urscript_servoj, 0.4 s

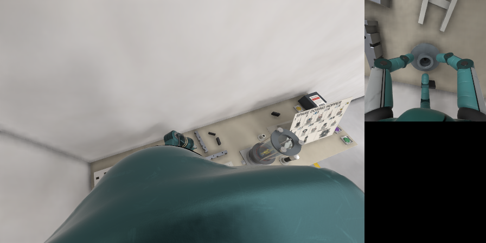R joints 13 -3 85 -40 -85 -84, 329 -128 814, 0 0 -100, 24 97 0, 56, tips 0 -36 152, 31 18 152, -31 18 153. Torso joints 825. Base. Head -20 62. Camera 90 -22 1700, 44 -16 -88, -34 -94 0
servoj([0.2228, -0.0491, 1.4796, -0.6995, -1.4768, -1.4639])
rq_move(159)
set_thumb([0.000, -0.036, 0.152])
set_index([0.031, 0.018, 0.152])
set_middle([-0.031, 0.018, 0.153])
set_torso([0.825])
set_base([0.000, 0.000, 0.0000])
set_head([-0.3489, 1.0815])

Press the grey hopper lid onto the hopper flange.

servoj([0.2216, -0.0329, 1.3849, -0.7066, -1.4152, -1.4106])
set_middle([-0.031, 0.018, 0.152])
set_base([0.000, 0.000, 0.0001])
